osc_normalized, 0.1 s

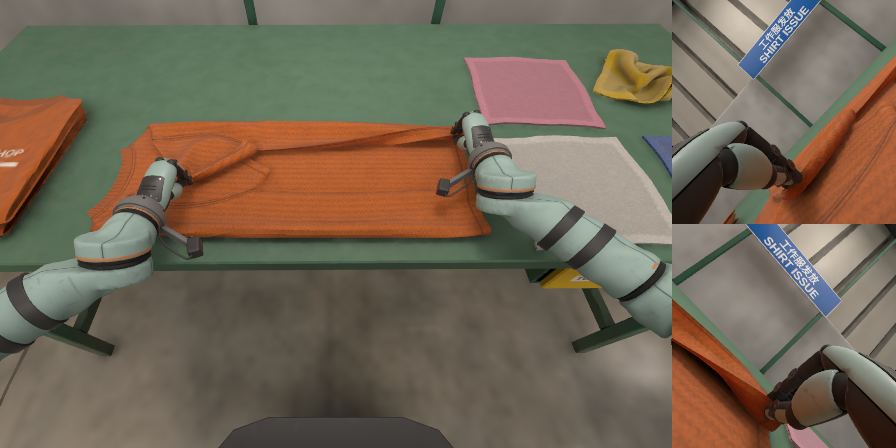R 679 -238 858, 71 1 -71, 71 1 71, 0, tips 13 30 105, 18 41 105, 4 43 107. L 551 261 862, 64 1 -77, -77 -1 -64, 0, tips 11 -42 104, 18 -37 104, 3 -43 107. Base. Head 0 45. Camera 174 0 1292, 55 0 -83, 0 -100 0

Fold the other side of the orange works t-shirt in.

[-0.006, -0.002, -0.003, 0.000, 0.000, 0.000, 1.00, 0.000, 0.000, 0.000, 0.000, 0.000, 0.000, 0.000, 0.000, 0.000, -0.022, 0.000, -0.003, 0.000, 0.000, 0.000, 1.00, 0.000, 0.000, 0.000, 0.000, 0.000, 0.000, 0.000, 0.000, 0.000, 0.000, 0.000, 0.000, 0.000, 0.000]
